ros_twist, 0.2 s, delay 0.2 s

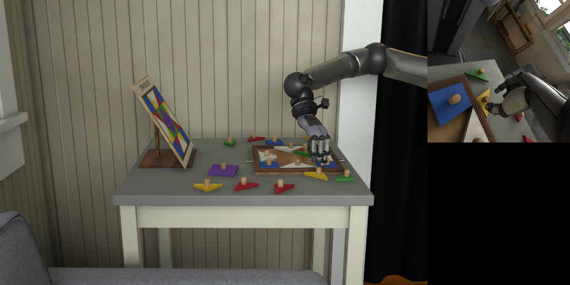R 427 -37 44, -1 0 -100, -55 84 1, 15, tips 13 20 105, 13 59 106, 5 36 62, -8 33 55. Base. Camera 363 1117 406, 27 -93 -27, -96 -27 -2

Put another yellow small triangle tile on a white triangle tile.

twist: {linear: {x: 0.000, y: 0.000, z: 0.000}, angular: {x: 0.00, y: 0.00, z: 0.00}}
gripper: {position: 0.015}
thumb: {thumb_x: 0.000, thumb_y: 0.000, thumb_z: 0.000}
index: {index_x: 0.000, index_y: 0.000, index_z: 0.000}
middle: {middle_x: 0.000, middle_y: 0.000, middle_z: 0.000}
ring: {ring_x: 0.000, ring_y: 0.000, ring_z: 0.000}
cmd_vel: {linear: {x: 0.000, y: 0.000}, angular: {z: 0.00}}
